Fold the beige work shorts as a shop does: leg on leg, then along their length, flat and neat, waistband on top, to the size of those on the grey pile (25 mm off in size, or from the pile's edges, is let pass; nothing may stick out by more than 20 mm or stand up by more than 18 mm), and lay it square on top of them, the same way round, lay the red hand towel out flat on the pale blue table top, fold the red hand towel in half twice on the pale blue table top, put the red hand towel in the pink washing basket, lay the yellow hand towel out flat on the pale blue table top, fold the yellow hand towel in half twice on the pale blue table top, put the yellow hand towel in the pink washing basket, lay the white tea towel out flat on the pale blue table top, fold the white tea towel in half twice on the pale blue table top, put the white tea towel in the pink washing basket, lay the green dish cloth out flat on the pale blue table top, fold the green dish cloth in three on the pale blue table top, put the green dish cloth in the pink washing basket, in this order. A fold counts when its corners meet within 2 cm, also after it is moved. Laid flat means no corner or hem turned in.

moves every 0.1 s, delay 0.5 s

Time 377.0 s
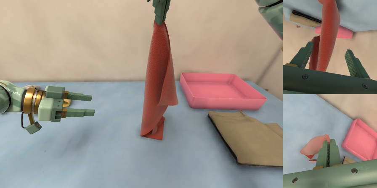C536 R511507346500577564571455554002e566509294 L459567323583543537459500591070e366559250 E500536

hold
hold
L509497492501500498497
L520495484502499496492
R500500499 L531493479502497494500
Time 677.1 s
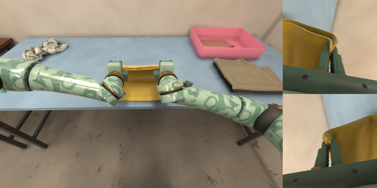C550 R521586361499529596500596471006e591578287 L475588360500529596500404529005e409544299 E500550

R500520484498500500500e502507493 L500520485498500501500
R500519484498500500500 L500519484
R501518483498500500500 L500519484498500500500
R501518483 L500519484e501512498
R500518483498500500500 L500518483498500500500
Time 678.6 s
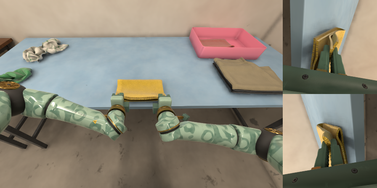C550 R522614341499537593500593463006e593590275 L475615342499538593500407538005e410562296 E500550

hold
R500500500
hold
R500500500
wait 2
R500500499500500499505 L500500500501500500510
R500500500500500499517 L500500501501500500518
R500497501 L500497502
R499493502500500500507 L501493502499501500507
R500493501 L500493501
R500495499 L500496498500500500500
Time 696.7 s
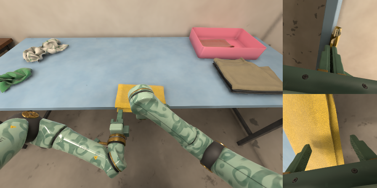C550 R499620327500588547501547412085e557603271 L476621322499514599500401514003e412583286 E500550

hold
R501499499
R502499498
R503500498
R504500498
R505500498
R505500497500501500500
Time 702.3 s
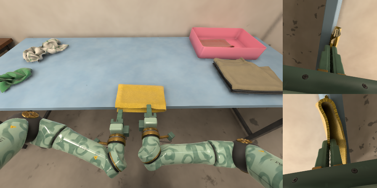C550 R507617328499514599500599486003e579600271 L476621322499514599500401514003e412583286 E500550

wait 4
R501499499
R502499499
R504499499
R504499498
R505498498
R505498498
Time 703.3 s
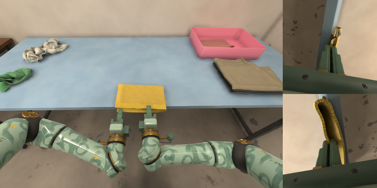C550 R507618328499514599500599486003e579600270 L476621322499514599500401514003e412583286 E500550

R505498498
R504499498
R504499499
R503499499
hold
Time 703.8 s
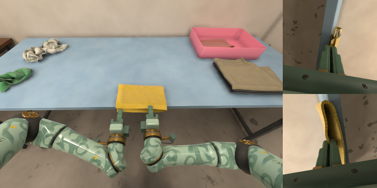C550 R510618328499514599500599486003e581600270 L476621322499514599500401514003e412583286 E500550

hold
hold
hold
hold
L500498499500500500510
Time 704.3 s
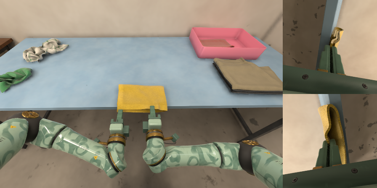C550 R511617327499514599500599486003e583600269 L476621322499514599500401514003e412583286 E500550

L500497500500500499519
L500497500
L500497500501500500514
L500500499
L500504498500500500514
L500505498
L501504499
L501502503
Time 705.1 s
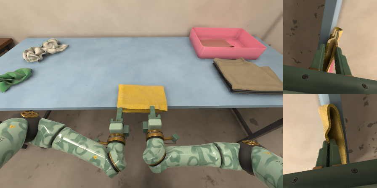C550 R511617327499514599500599486003e583600269 L476620322499514599500401514036e412583286 E500550

L501500509
L500499514e504490509
L500499516500500500496
L500497511
L500495505499500500490
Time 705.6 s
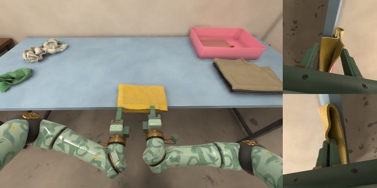C550 R511617327499514599500599486003e583600269 L476622322499514599500401514050e412584285 E500550

L500492501497500500490
L500490499494500500490
L500492498493500500490
L500494499494500500497
hold
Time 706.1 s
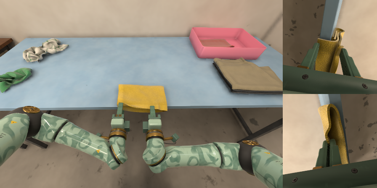C550 R511617327499514599500599486003e583600269 L476621328500514599500401514036e413579289 E500550

L500499500499500500500
hold
hold
hold
hold
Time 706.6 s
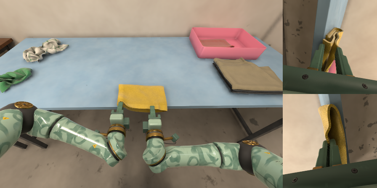C550 R511617327499514599500599486003e583600269 L476618328500524597500403524022e411576290 E500550

L500499497
L500499495
L500500493501500500500
L500500491502500500500
L500501490502500500500
L500500490502500500503e502507496
L501500489502500500500e502507496
L501500489502500500500e502508495
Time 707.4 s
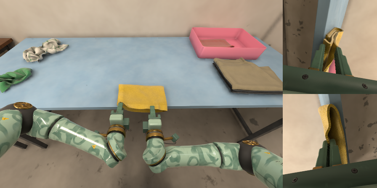C550 R511617327499514599500599486003e583600269 L476617326500523597500403523022e411577289 E500550

L500501490502500500500
L500501490502500500500
L500500492
L500500494501500500500
L500499497
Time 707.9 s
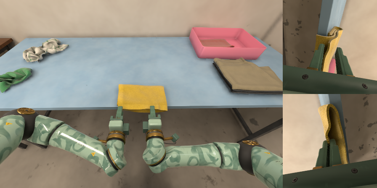C550 R511617327499514599500599486003e583600269 L476618321500520598500402520025e411580287 E500550

hold
hold
hold
hold
hold
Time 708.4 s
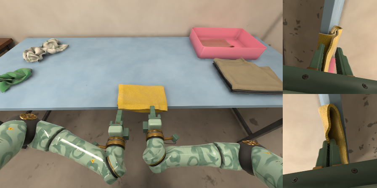C550 R511617327499514599500599486003e583600269 L476618317500518598499402518025e411584284 E500550

hold
L500502500502500500509
L500504500503500500525
L500506500504500501500
L500507500506500501516
L500508500507500500500
L500508500506500500508
L500506500505500500500
L500504500504500500500
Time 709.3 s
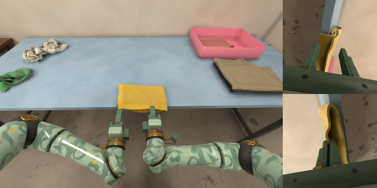C550 R511617327499514599500599486003e583600269 L476619318499515599499401515050e412585283 E500550

hold
hold
hold
R500498501500500500510
R501496501500500500516
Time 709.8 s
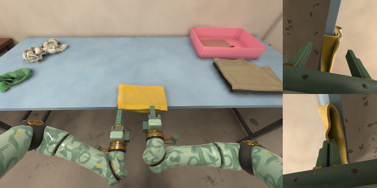C550 R511617327499514599500599486003e583600269 L476623318499504600500400504075e414589282 E500550

R501495500
R500495498500500500503
R501496493
R502498487500500500503
R502499484
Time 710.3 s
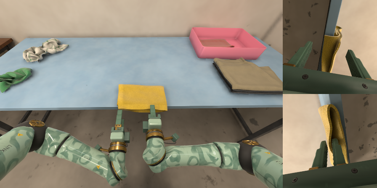C550 R511617327499514599500599486019e583600269 L476624318499503600500400503075e414589281 E500550

R503500484500500500509
R506500489501500500500
R509502494501500500510
R513505497502500500500e511496499
R515506497502500500510e513494499
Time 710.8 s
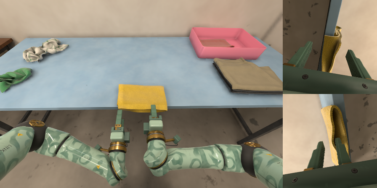C550 R512615324499514599500599486025e584600268 L476624318499503600500400503075e414589281 E500550

R515506498
R513506499501500500500
R509504501
R505501506
R502500512
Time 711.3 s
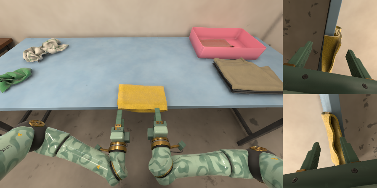C550 R517617319499512599500599488054e589600265 L476624318499503600500400503075e414589281 E500550

R502500517501500500503
R502500518
R501500517500500500493
R500499511498500500500
R500497505498500500480
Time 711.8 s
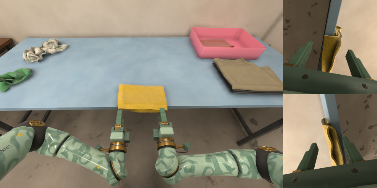C550 R522619322499511599500599489054e593598265 L476624318499503600500400503075e414589281 E500550

R500494501496500500500
R500492500494500500492e503495505
R500493499494500499500
R500495499495500499500
R500497500497500500500
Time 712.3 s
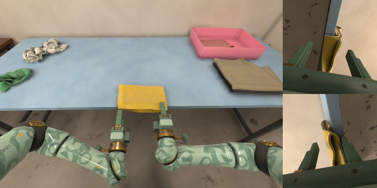C550 R522618329499512599500599488035e593596268 L476624318499503600500400503075e414589281 E500550

R500499500
hold
hold
R500501499500500500497 L503499499
R501502499500500500489 L507498499500500500497
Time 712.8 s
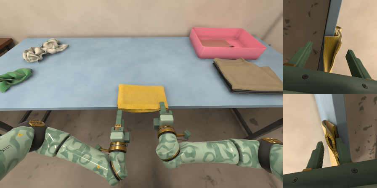C550 R522616329499521598501598479027e594594270 L476624318499503600500400503075e414589281 E500550

R501503499 L511497499
R500504498500501500493 L513497499e511501504
R500504498 L514497499
R500503499500500500497 L515497500
L516498500
L517498500500501501496
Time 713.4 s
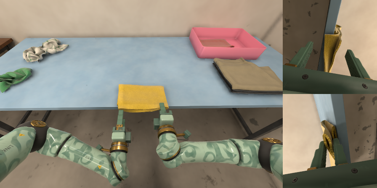C550 R522617329499521598501598479016e594594269 L479623318499503600500400503072e416590281 E500550

L517499500
R500500499 L517499500500500500500
L515499500
L511499501
L506500504
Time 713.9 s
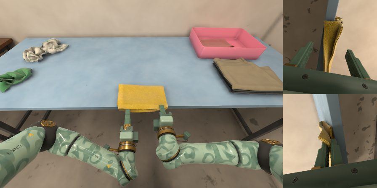C550 R522618328500521598500598479006e593595269 L487622318499503600500400503067e423591282 E500550

L502500509
L501499515e504489510
L501499519e504487512
L501499519e503488511
L500499515500500500488
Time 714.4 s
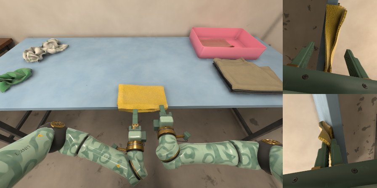C550 R522618328500521598500598479006e593595269 L493622319499503600500400503068e429593283 E500550

L499497509
L499495504499500500493
L499494500
L499494499500500500500
L499496500
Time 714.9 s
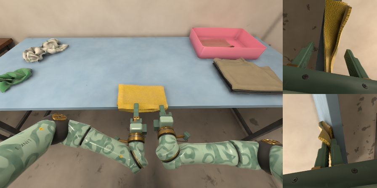C550 R522618328500521598500598479006e593595269 L494621327500503600501400503055e431587287 E500550

hold
L500499500
L500499499
hold
hold
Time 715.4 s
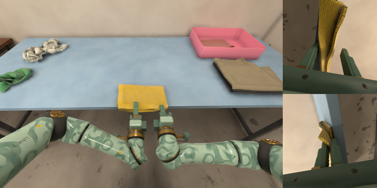C550 R522618328499521598500598479006e593595269 L493619328500504600501400504048e430586288 E500550

L499497499500500500497
L497495499
L495494498500500499497
L493494498501500499496
L491496499
L490498500
L489499500
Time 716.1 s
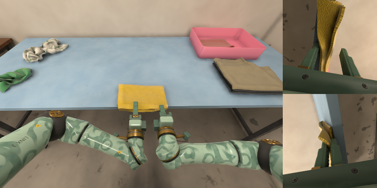C550 R522618328499521598500598479006e593595269 L493618328500504600501400504045e428586288 E500550

L488499499
L488499499e491495501
L488499500500500500497
L488499500499500500500
L488500500498500500500
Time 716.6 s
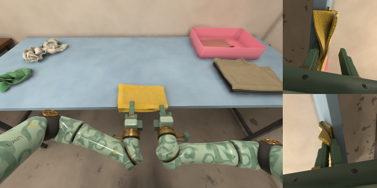C550 R522618328499521598500598479006e593595269 L488616328500503600500400503041e424585288 E500550

L489499500
L489499499498499500500
L491499499
L493499500499500500500
L497499500500500500497
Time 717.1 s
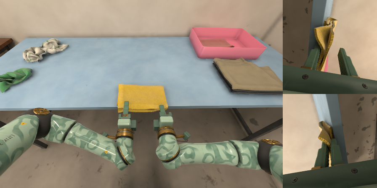C550 R522618328499521598500598479006e593595269 L482616328500505600500400505038e418582289 E500550

L499499500500500500500
hold
hold
hold
hold
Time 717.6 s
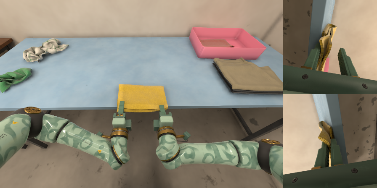C550 R522618328499521598500598479006e593595269 L478616328499507600500400507035e414581288 E500550

hold
L500500500497500500496
L500501501492500500488
L501501501487500500500e497487508
L501501501484500500496
L501501501483500499500
L500501501483499499497
L500501501482499500500e496481507
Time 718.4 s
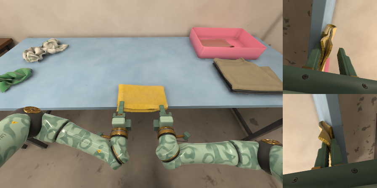C550 R522618328499521598500598479006e593595269 L478616328500510599500401510023e413579289 E500550

L501500501482500500497
L501499501483500499500
L501499501483500499500
L500498502482500500500e496478507
L500497502482500500500
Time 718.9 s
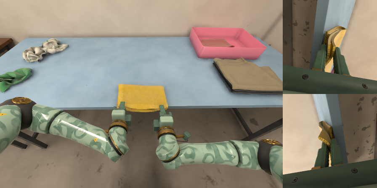C550 R522618328500521598500598479006e593595269 L478617329499539592499408539016e411571293 E500550

L500497502482500499500
L501497501483500499500
L500497501486500500500
L500498501490500500500
L500499500
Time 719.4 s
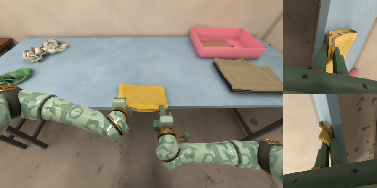C550 R522618328499521598500598479006e593595269 L478617329500564577500423564013e409562295 E500550

L500499500498500500500
hold
hold
L500499500501499500493
L500499499501499499493
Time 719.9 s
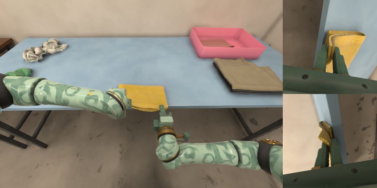C550 R522618328499521598500598479006e593595269 L478616330500582557500443582013e407554297 E500550

hold
L500500500500500500500
hold
hold
L500499499
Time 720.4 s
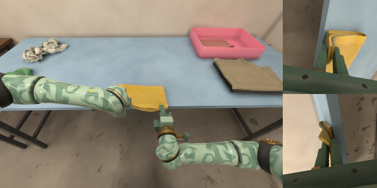C550 R522618328499521598500598479006e593595269 L478616331499583556499444583007e408554297 E500550

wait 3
R500497501499500500500 L499499501503500500500
R500494503496500500500 L499497502507500500500
R500491505493500500500 L498494502512500501500
R500488506491500500500 L498491503515501501500
R499486507491501500500 L499489505517501501500e501504500
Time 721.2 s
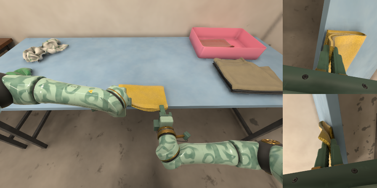C550 R522618328499521598500598479006e593595269 L478616330500583556499444583007e408554297 E500550

R499484507491501500500e498493509 L499488505517500500500e502505500
R500483507490500500500 L500485505517500500500e502506499
R500482506491500500500 L500484504517500501500e502507499
R500480506495500500500 L500483504515500501500
R500478507 L500482504513500500500
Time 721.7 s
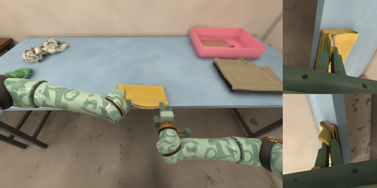C550 R522615330499530595500595470006e594593270 L478613332500573568500432573007e407556296 E500550

R500475508503500500500 L500479505511500500500
R500472508506500500500 L500477506509500500500
R500470508508500500500 L500474507508500500500
R500470507508500500500e499492509 L500472507508500500500e499489503
R500469507508501500500e499491510 L500471506508500500500
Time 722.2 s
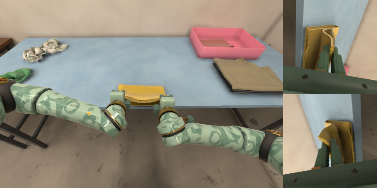C550 R522604334500544590500590456006e593590275 L478605335500548588500412548007e408559296 E500550

R500470507508500500500 L500471506508500501500
R500470505507500500500 L500472505507500500500
R500471504506500500500 L500472504505500500500
R500471504505500500500 L500472503504500500500
R500471504504500500500e497491509 L500472503505500500500e499487502
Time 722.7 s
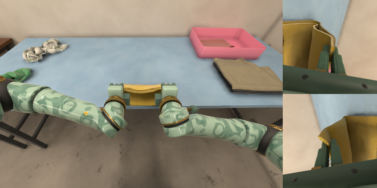C550 R522589338500533594500594467006e592586280 L478592338500534594500406534007e408555297 E500550

R500471503504500500500e497491509 L500472503505500500500e499486502
R500472502505500500500e496492508 L500472503504500500500e499488502
R500476501e496494507 L500477502503500500500e499491501
R500483501503500500500 L500483501503500500500e500493501
R500490500 L500491500
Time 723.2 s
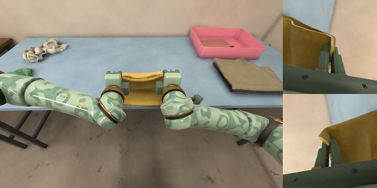C550 R522575341500524597500597476006e591583283 L478579340500525597500403525007e407552297 E500550

hold
hold
hold
hold
hold
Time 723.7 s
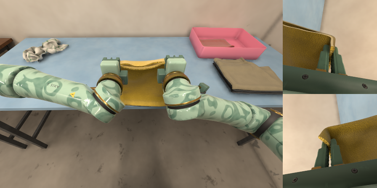C550 R522562342499517599500599483006e589579287 L478566342500518598500402518007e406545298 E500550

hold
hold
hold
hold
hold
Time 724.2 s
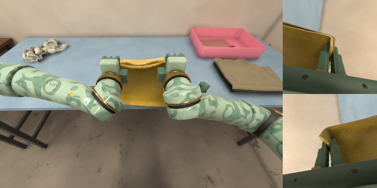C550 R522562342499517599500599483006e589579287 L478565342500518598500402518007e406545298 E500550

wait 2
R500497501 L500497500
R500495502 L500495500
R500493502 L500494501
R500491503499500500500 L500493501501500500500
R500490504 L499491501
R500490503 L499491501
R500491502 L500493500
R500494502 L500495500
R500497501
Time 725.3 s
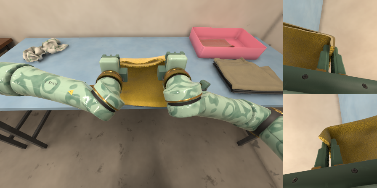C550 R522560343499517599500599483006e588578288 L478564342500518598500402518007e406544298 E500550

hold
hold
hold
hold
hold
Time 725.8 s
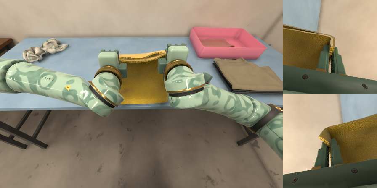C550 R522556345499518598500598482006e587577289 L478561343500517598500402517007e406543298 E500550

hold
hold
hold
R500504501 L500503501
R500509502 L500507504501499500500
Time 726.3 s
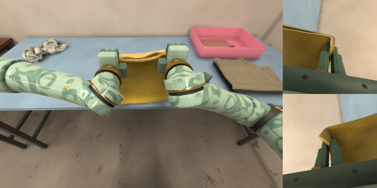C550 R522556345499518598500598482006e587577289 L477560343500517598500402517007e406543298 E500550

R500516503 L500512506
R500520504e507500495 L500516508
R500522506500500501500e507499496 L500519510499500500500
R500521509499500501500 L500519511498500500500
R500521512498500500500 L500519512498500500500e502500501
R500520513498500500500 L499518513498500500500e503499501
R500520512498500500500 L499518512e503501501
R500521510498500500500 L500519510498500500500
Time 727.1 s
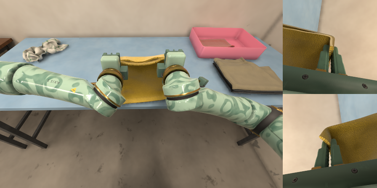C550 R522563347500518598500598482006e590577287 L477567346499517599500401517007e407545298 E500550

R500521506498500500500 L500520506497500500500
R500522502497499500500 L500520503497500500500
R499522499497499500500 L500522500497500500500
R500524498497500500500 L500523498497501500500
R500524497497500500500 L499523497497500500500e502507500
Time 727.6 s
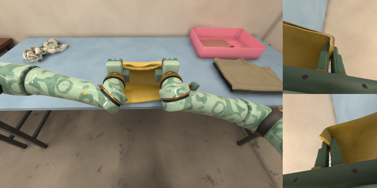C550 R522575354500521598499598479006e591578287 L477577353499520598500402520007e408546299 E500550

R500524497496500500500 L499523496497500500500
R500523496497500500500e500504497 L501522496497500500500
R499522494497500500500 L500521495497500500500
R500521492497500500500 L500521492497500500500
R500520489497500500500 L500521490498500500500
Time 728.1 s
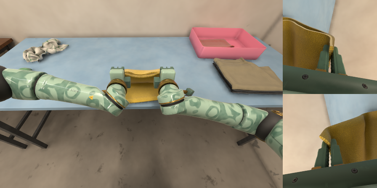C550 R521587355499526597499597474006e592581284 L477589354499526597500403526007e410551298 E500550

R500520487 L500521487498500500500e502511498
R499519486498500500500 L500519486498500500500
R500515487498500500500 L500516487498500500500
R500511490 L500511491498500500500
R500506495 L500505495
